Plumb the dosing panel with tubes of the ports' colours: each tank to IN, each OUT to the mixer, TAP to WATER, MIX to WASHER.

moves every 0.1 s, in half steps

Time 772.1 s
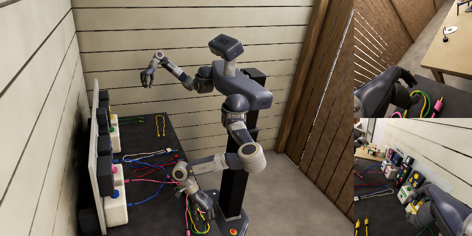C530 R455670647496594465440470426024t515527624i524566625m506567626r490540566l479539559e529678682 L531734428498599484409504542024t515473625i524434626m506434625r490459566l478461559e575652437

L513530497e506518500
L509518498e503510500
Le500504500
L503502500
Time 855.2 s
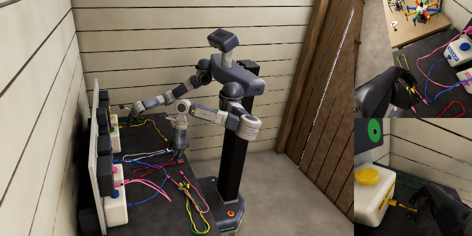C530 R421733624468595499491498600020t515529624i523564625m506564625r490540566l478539560e490696656 L497689491463589528466459585024t515473624i524434625m506434625r490460566l479461559e580642476

R508496503500498500500
R516490507500494500500t500501500i500501500
R529484512502488499500t501507498i500498499m500497499r500500499l501500499
R537478518503480500500t501503499i500499500m500499500r500501500l501500500
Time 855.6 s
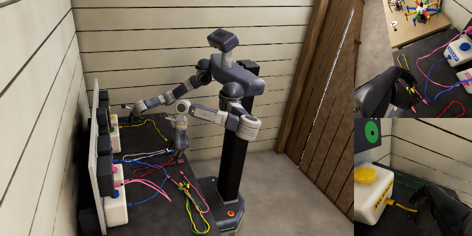C530 R425731625469595498486498599018t515531624i523564625m506564625r490540566l479539559e492698659 L497689491463589528466459585024t515473624i524434625m506434625r490460566l479461559e580642476

R539472522503472500500t500498501i500500501m500501501
R539470524504468499500r500500501e520508557
R538468528506466498500e521504561
R534468531504464499500t500499500e525504560
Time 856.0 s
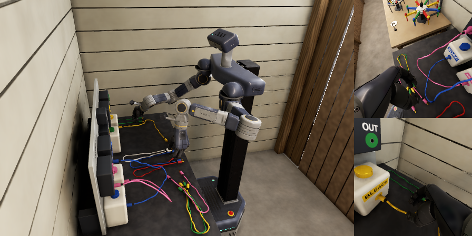C530 R433725630470595494463495593020t515529625i523564626m506564626r490540566l479539560e497701672 L497689491463589528466459585024t515473624i524434625m506434625r490460566l479461559e580642476

R533466532506464500500e529502562
R533464535506464500500i500501500e531500561
R530462538506464500500t500499500e534498561
R527460538504464502500e536494561
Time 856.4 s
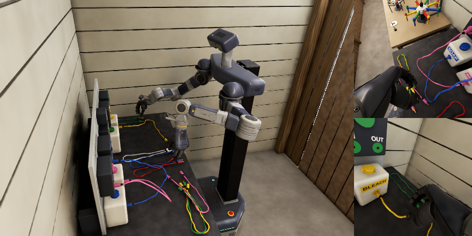C530 R440717637472595489439491579021t515529624i523565626m506564626r490540566l479539560e504701685 L497689492463589528466459585024t515473624i524434625m506434625r490460566l479461559e580642476

R525460539504464502500e538490560
R524460540504464502500m500501500
R522458541504464502500
R521458543504464502500
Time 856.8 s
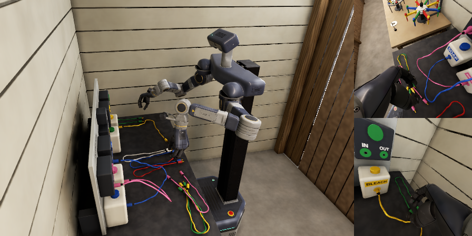C530 R444709644474595486422488561022t515528624i523565626m506565626r490540566l479539560e513699698 L497689492463589528466459585024t515473624i524434625m506434625r490460566l479461559e580642476

R521458543504464502500
R519456544504464502500e556482550
R518456545503464503500e557480546
R516458544503464503500e558484540
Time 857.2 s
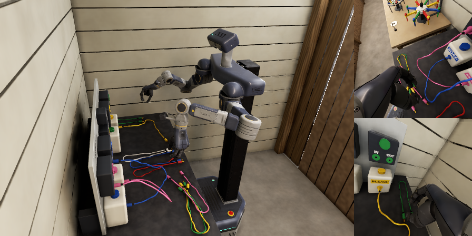C530 R449699655477596481407485534022t515528624i523565626m506565626r490540566l479539560e526696709 L497689492463589528466459585024t515473624i524434625m506434625r490460566l479461559e580642476

R516460544503464503500e554484533
R514460544503464503500t500499500i500501500m500501500
R514460544503462503500
R514460541502462506500
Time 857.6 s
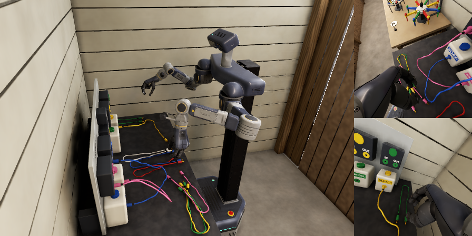C530 R452690664481596478402482507023t515528624i523566626m506566626r490540566l479539560e537692715 L497689492463589528466459585024t515473624i524434625m506434625r490460566l479461559e580642476

R513462539502464506500
R513464539501464504500
R511464538501462504500
R510466536501462504500
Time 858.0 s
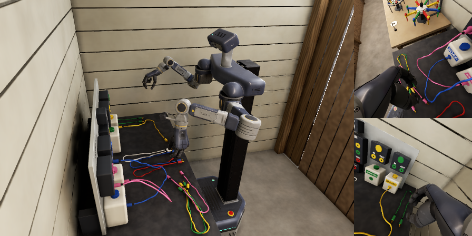C530 R454682672484595474405478480024t515528624i523566626m506566626r490540566l479539560e541689718 L497689492463589528466459585024t515473624i524434625m506434625r490460566l479461559e580642476

R509468532500464506500e498480510
R509470529500464506500
R509472529500464506500
R508476528501462504500
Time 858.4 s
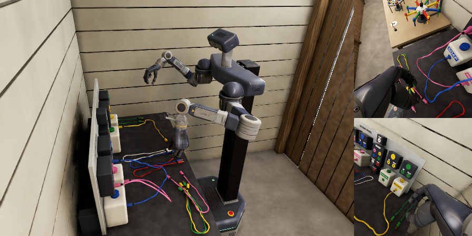C530 R456675679488594470415474454024t515527624i523566626m506566626r490540566l479539560e540685719 L497689492463589528466459585024t515473624i524434625m506434625r490460566l479461559e580642476

R507478523501462504500
R504480520498464504500
R504484517498466504500
R505486515498470504500
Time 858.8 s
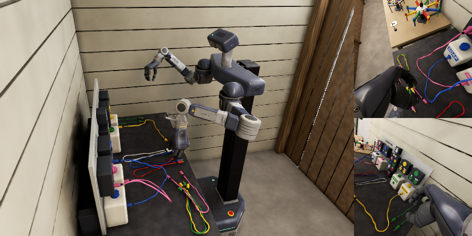C530 R457671683493594467429472435024t515527624i523566626m506566626r490540566l479539560e534681720 L497689492463589528466459585024t515473624i524434625m506434625r490460566l479461559e580642476

R503490510500478503500
R502492506501486502500e490484503
R503496503
hold
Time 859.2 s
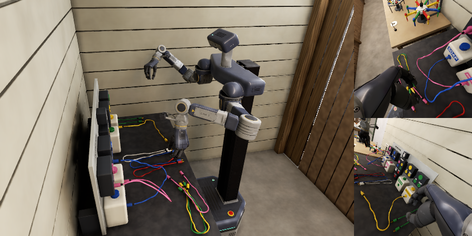C530 R457669685496594466440470425024t515527624i523566626m506566626r490540566l479539560e531678720 L497689492463589528466459585024t515473624i524434625m506434625r490460566l479461559e580642476

hold
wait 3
R503498497
hold
hold
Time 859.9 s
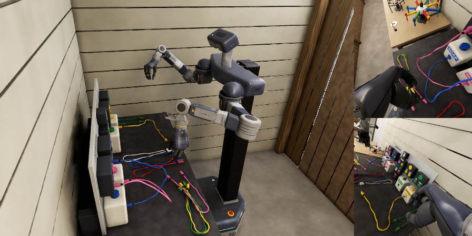C530 R457669685496594466440470426024t515527624i523566626m506566626r490540566l479539560e531678720 L497689492463589528466459585024t515473624i524434625m506434625r490460566l479461559e580642476

hold
B504500500
B514500500
B527500500
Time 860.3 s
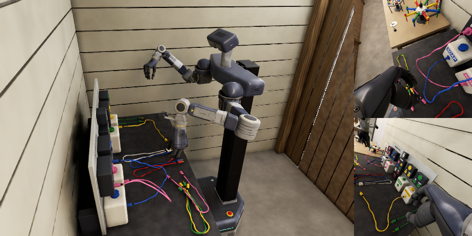C530 R456669685495594466440470426024t515527624i523566626m506566626r490540566l479539560e529678720 L496689491463588528466459585024t515473624i524434625m506434625r490460566l479461559e577642476

B538499500
B542499501
R493504498 B538499501
B528500500
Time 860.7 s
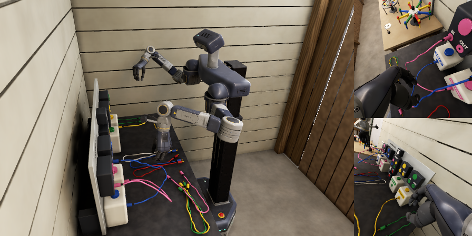C530 R435670680497594466440471425024t515527624i523566626m506566626r490540566l479539560e512678716 L475690487464589528466459585024t515473624i524434625m506434625r490460566l479461559e561642472

B514500500
hold
hold
R506498500498500501500
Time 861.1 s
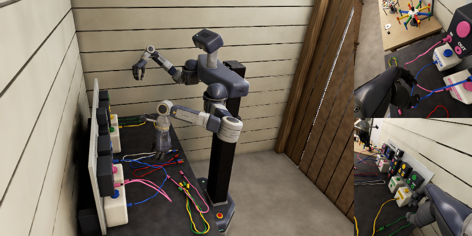C530 R437669680495594466440470426024t515527624i523566626m506566626r490540566l479539560e509678715 L477688487463588528466459585024t515473624i524434625m506434625r490460566l479461559e559642471

R493502498
hold
hold
hold
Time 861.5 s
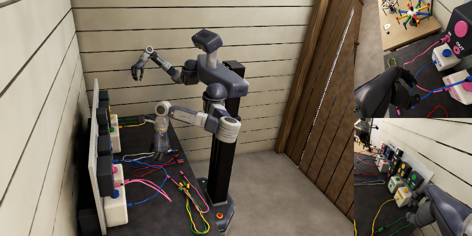C530 R434670679496594465440470426024t515527624i523566626m506566626r490540566l479539560e509678715 L474689486463589528466459585024t515473624i524434625m506434625r490460566l479461559e558642471

hold
hold
R492504491502496499500
R480510477502492499500
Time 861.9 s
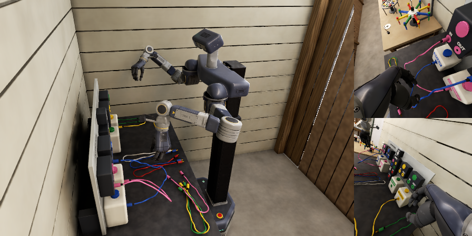C530 R434670678497594466442471424024t515527624i523566626m506566626r490540566l479539560e508678715 L475689486463589528466459585024t515473624i524434625m506434625r490460566l479461559e558642471

R474520457503486497500
R472530437503480495500
R476538420505476493500
R484546414506476495500e456508477
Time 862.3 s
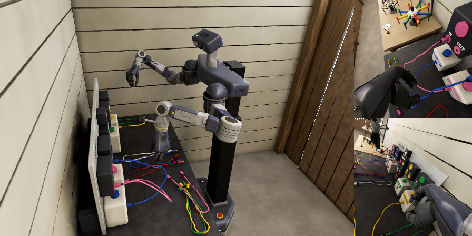C530 R428678664506595469453475415024t515527624i523566626m506566626r490540566l479539560e498679711 L475689486463589528466459585024t515473624i524434625m506434625r490460566l479461559e558642471

R490554414506478495500e464512476
R492560420505480496500e465518472
R491570431506478498500e468522469
R490580443506478498500e470524468
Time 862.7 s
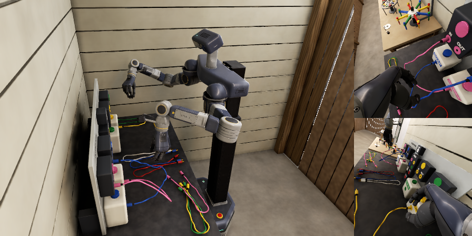C530 R426692647514596475468481407024t515527624i523566626m506566626r490540566l479539560e491682705 L475689486463589528466459585024t515473624i524434625m506434625r490460566l479461559e558642471

R489588459505478496500e473522468
R489594478506478495500e477520470
R490596501507476496500e481514474
R492594518507476499500e482510479
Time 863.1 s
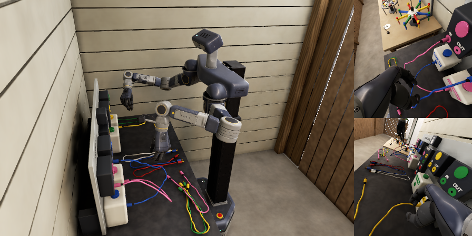C530 R424713644521596483484486402024t515527624i523566626m506566626r490540566l479539560e485687699 L475689486463589528466459585024t515473624i524434625m506434625r490460566l479461559e558642471

R493590535507478499500e483506480
R495582546506480498500e483500483
R499570551506482498500
R499560551507482499500
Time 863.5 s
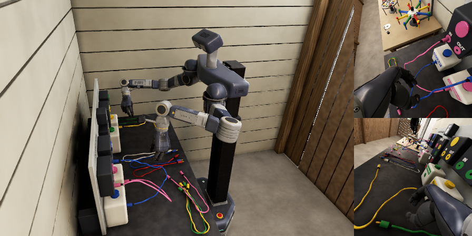C530 R423731654525596491499491400024t515527624i523566626m506566626r490540566l479539560e482687695 L475689486463589528466459585024t515473624i524434625m506434625r490460566l479461559e558642471

R502546546506486500500
R507534539503492500500
R508520528501496502500
R506510516
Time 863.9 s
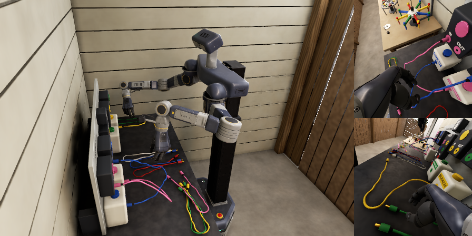C530 R423738662526596494504492400024t515527624i523566626m506566626r490540566l479539560e481687694 L475689486463589528466459585024t515473624i524434625m506434625r490460566l479461559e558642471

R504504507
hold
hold
hold
R510504499501496502500
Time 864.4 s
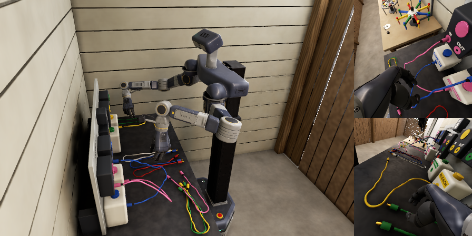C530 R424738662525597494505493400024t515527624i523566626m506566626r490540566l479539560e481687694 L475689486463589528466459585024t515473624i524434625m506434625r490460566l479461559e558642471

R517510498501494504500t500501500i500499500m500499500
R530520498501492504500
R539526496501488507500
R537528497501488507500
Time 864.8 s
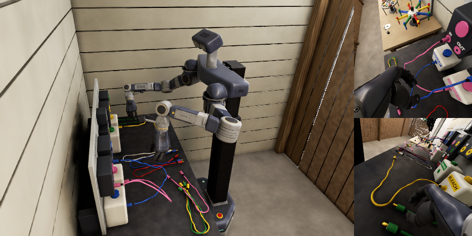C530 R430743662521598497513494401022t515528624i523565626m506565626r490540566l479539560e486691696 L475689486463589528466459585024t515473624i524434625m506434625r490460566l479461559e558642471

R530526498502490506500e523514509
R520524499e512506505
R511520501498498501500
R504514502
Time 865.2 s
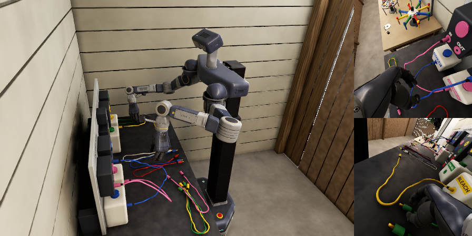C530 R433748662519598498516495401022t515528624i523565626m506565626r490540566l479539560e490694697 L475689486463589528466459585024t515473624i524434625m506434625r490460566l479461559e558642471

R503510500500500500500
R503504500
hold
Rt500504500i500495500m500496500
Rt500505500i500494500m500495500
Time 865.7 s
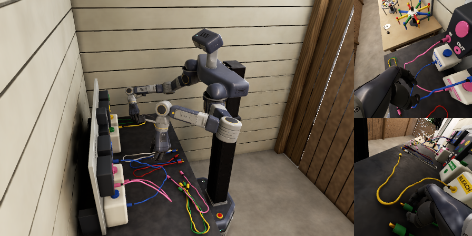C530 R433749662519598498516495401022t515528624i523565626m506565625r490540566l479539560e490694697 L475689486463589528466459585024t515473624i524434625m506434625r490460566l479461559e558642471

Rt500505500i500494500m500495500
Rt500505500i500493500m500495500
Rt501500500i500498500m500495500
Ri500499499m500495500
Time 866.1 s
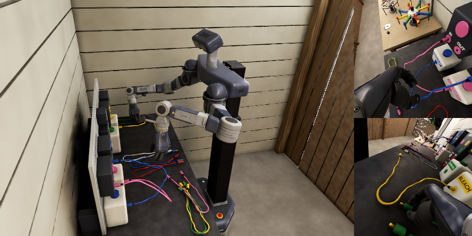C530 R433749662519598498516495401012t515532625i524559627m506558626r490540566l479539560e490694697 L475689486463589528466459585024t515473624i524434625m506434625r490460566l479461559e558642471

Rm500494500
Rt500508498i500494498m500498499r500500499
Rt501517495i499490497m500496497r500500497l500500498
Rt501524491i498487496m500493495l500500497
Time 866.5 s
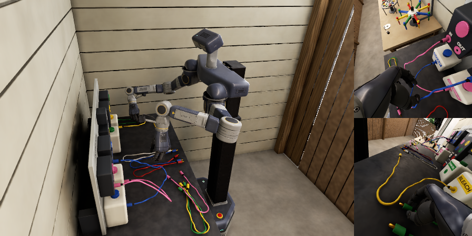C530 R433749662519598498516495401011t515532625i524558625m506556626r490540566l479539560e490694697 L475689486463589528466459585024t515473624i524434625m506434625r490460566l479461559e558642471

Rt502524491m499491495r500500497
R501496502i497487496r500500497l501501497
R501490502t502522492r500500497
R502478499r500500497l501501498
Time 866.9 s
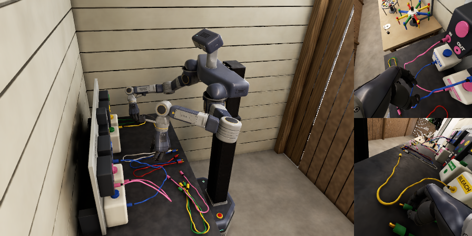C530 R433748662519598499516495401008t514534624i524557626m505557625r490540561l479540555e490694697 L475689486463589528466459585024t515473624i524434625m506434625r490460566l479461559e558642471

R502466499i497487495r500500497l500500498
R503456500
R503450500r500501497l500500498
R503456500
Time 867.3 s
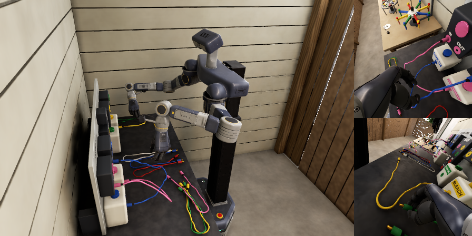C530 R433741662519598498516495401008t514534624i524557626m505557625r490540559l479540553e490692699 L475689486463589528466459585024t515473624i524434625m506434625r490460566l479461559e558642471

R500470500
R501486502r500501499l500501499
hold
R503498500
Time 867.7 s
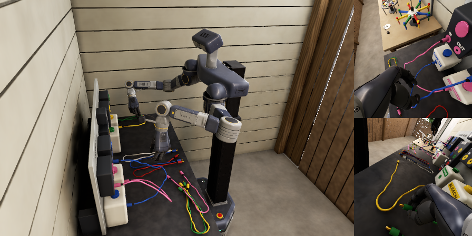C530 R433736662519598498516495401008t514534624i524557626m505557625r490541557l478541552e490691699 L475689486463589528466459585024t515473624i524434625m506434625r490460566l479461559e558642471

Rr499501499l500501499
R502498499
R500494497500504500500
R499490496503512500500
R498486494506522500500e512498511
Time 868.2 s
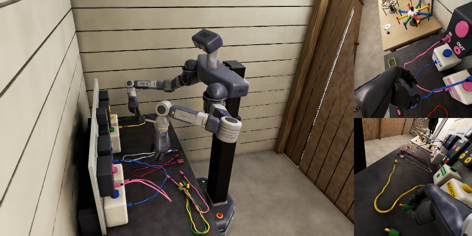C530 R433734661519598499510497401008t514534624i524557626m505557625r490542556l478542551e491691699 L475689486463589528466459585024t515473624i524434625m506434625r490460566l479461559e558642471

R497484490507530499500
R495484488507534499500
R495486485507536499500
R494490481507538499500
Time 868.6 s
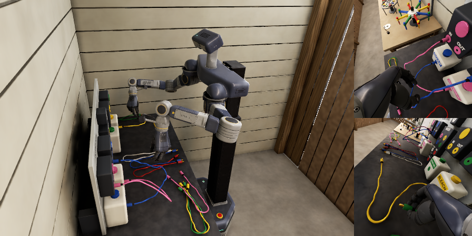C530 R431731658520598499484503401008t514534624i524557626m505557625r490542556l478542551e495692701 L475689486463589528466459585024t515473624i524434625m506434625r490460566l479461559e558642471

R493490480507538499500
R493490480509536498500
R493492477507536496500e507502502
R494494474507538496500e504502502
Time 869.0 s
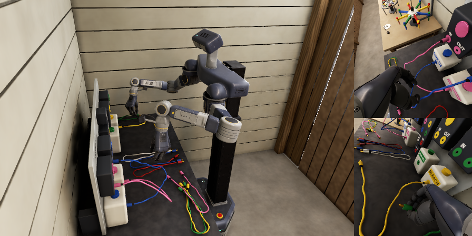C530 R429730653522598499457509410008t514534624i524557626m505557625r490542556l478542551e498694702 L475689486463589528466459585024t515473624i524434625m506434625r490460566l479461559e558642471

R495494473507538496500e504504499
R495494470506536495500e499504496
R495496470506536495500e496502495
R495496470506536495500
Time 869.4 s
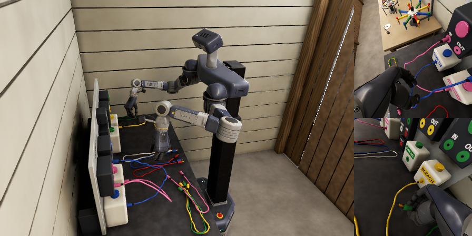C530 R428729647525597498437515424008t514534624i524557626m505557625r490542556l478542551e498695701 L475689486463589528466459585024t515473624i524434625m506434625r490460566l479461559e558642471

R497496469506538495500
R498498467505538493500
R498498467503536495500
R500500466503536495500
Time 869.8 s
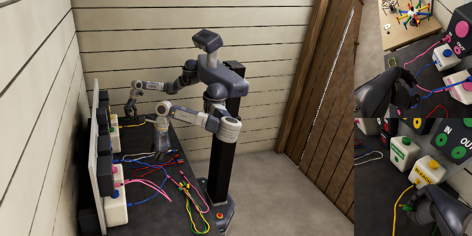C530 R427728640528596494419521445008t514534624i524557626m505557625r490542556l478542551e496696699 L475689486463589528466459585024t515473624i524434625m506434625r490460566l479461559e558642471

R501500467503538492500
R503500466503538492500
R503500466502536493500e478498487
R504502465501536492500
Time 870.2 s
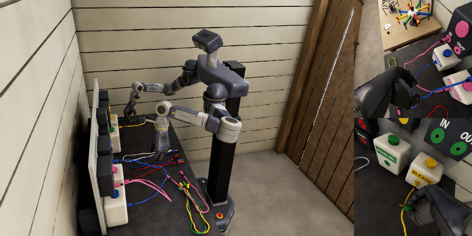C530 R427729631532594487408527473008t514534624i524557626m505557625r490542556l478542551e492697696 L475689486463589528466459585024t515473624i524434625m506434625r490460566l479461559e558642471

R505502466501538492500
R507502465501538492500
R508504467501536492500
R508504467501536492500
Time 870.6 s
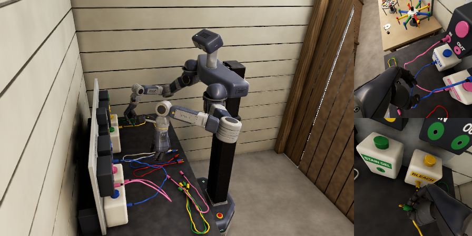C530 R429730623533592478406534500008t514534624i524557626m505557625r490542556l478542551e488698691 L475689486463589528466459585024t515473624i524434625m506434625r490460566l479461559e558642471

R508504467499538493500
R510504468498538491500
R511504470498538491500e484504475
R512506468496536493500e486504475
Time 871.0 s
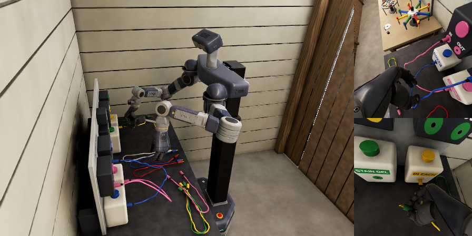C530 R430731615531589468412540526008t514534624i524557626m505557625r490542556l478542551e484700685 L475689486463589528466459585024t515473624i524434625m506434625r490460566l479461559e558642471

R512506468496536493500e488510474
R511506470496536493500e490512469
R512506471496538493500e492512470
R512506471495538494500e494512471
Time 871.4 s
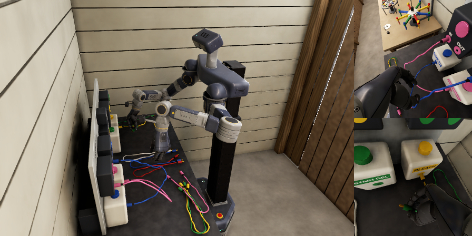C530 R432732609526587458423545545008t514534624i524557626m505557625r490542556l478542551e482702679 L475689486463589528466459585024t515473624i524434625m506434625r490460566l479461559e558642471

R511506472495536494500
R509506474493536492500
R510506475492538494500
R510508475493538495500
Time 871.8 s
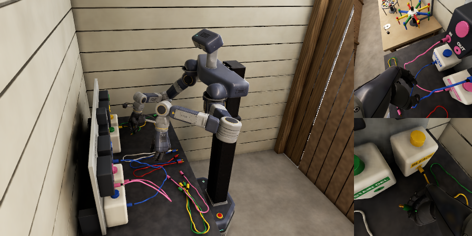C530 R434734602517584448440551562008t514534624i524557626m505557625r490542556l478542551e482706673 L475689486463589528466459585024t515473624i524434625m506434625r490460566l479461559e558642471

R509506474493536495500
R506506476493536495500
R505506478492536497500e499508477
R502506477492536499500e499506480
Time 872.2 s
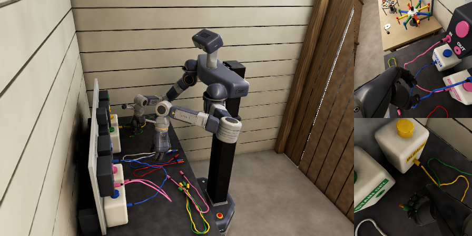C530 R434735596504580441461556573008t514534624i524557626m505557625r490542556l478542551e482709667 L475689486463589528466459585024t515473624i524434625m506434625r490460566l479461559e558642471

R497506479492538499500
R495506478492536497500
R493506480493532498500
R487506479494524500500
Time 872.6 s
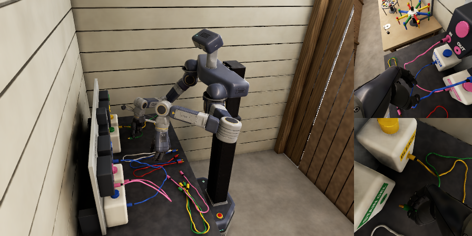C530 R432737590487577437484561578008t513534624i524557626m505557625r490542556l478542551e482710661 L475689486463589528466459585024t515473624i524434625m506434625r490460566l479461559e558642471

R484504482496516501500
R485502489497508500500
R489500493
hold
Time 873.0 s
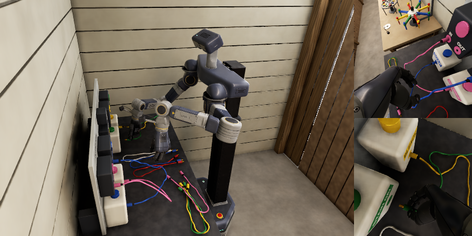C530 R429737587484576437488562577008t513534624i524557626m505557625r490542556l478542551e481709658 L475689486463589528466459585024t515473624i524434625m506434625r490460566l479461559e558642471

hold
hold
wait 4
R494500502
R484500500
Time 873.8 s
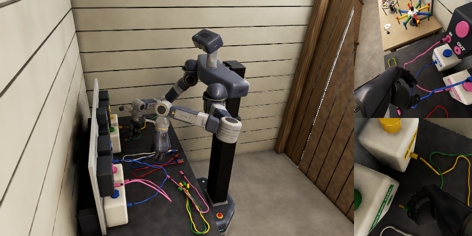C530 R428737588484576437488562577008t513534624i524557626m505557625r490542556l478542551e480709658 L475689486463589528466459585024t515473624i524434625m506434625r490460566l479461559e558642471

R476500500
R473500499
R476498500
R480498498e485486497
